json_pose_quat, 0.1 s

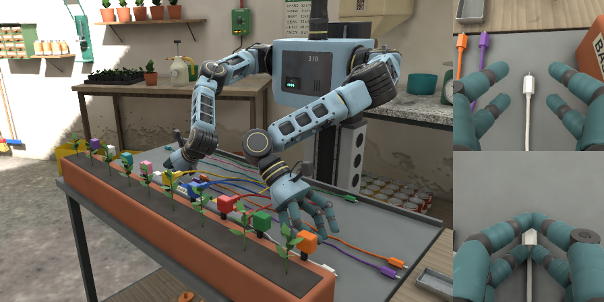R 541 -197 30, -5 -76 -64, -100 7 0, 0, tips 19 -2 130, 19 7 132, -19 9 130, -19 -7 130. L 602 374 77, 4 77 -64, 100 -6 0, 36, tips 19 26 131, 19 -26 131, -19 -27 131, -19 27 131. Base. Camera 1146 689 478, -65 -68 -34, -72 70 -3
{"right": {"position": [0.541, -0.197, 0.030], "rotation": [0.307, 0.617, -0.664, 0.290], "gripper": 0.000, "thumb": [0.019, -0.002, 0.130], "index": [0.019, 0.007, 0.132], "middle": [-0.019, 0.009, 0.130], "ring": [-0.019, -0.007, 0.130]}, "left": {"position": [0.602, 0.374, 0.077], "rotation": [0.292, -0.660, -0.621, -0.307], "gripper": 0.036, "thumb": [0.019, 0.026, 0.131], "index": [0.019, -0.026, 0.131], "middle": [-0.019, -0.027, 0.131], "ring": [-0.019, 0.027, 0.131]}, "base": [0.000, 0.000, 0.000]}

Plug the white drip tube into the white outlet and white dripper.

{"right": {"rotation": [0.308, 0.617, -0.663, 0.290], "thumb": [0.019, 0.032, 0.101], "index": [0.019, -0.041, 0.081], "middle": [-0.019, -0.037, 0.086], "ring": [-0.019, 0.038, 0.084]}, "left": {"position": [0.604, 0.374, 0.073], "rotation": [0.289, -0.663, -0.617, -0.310], "middle": [-0.019, -0.027, 0.130]}}
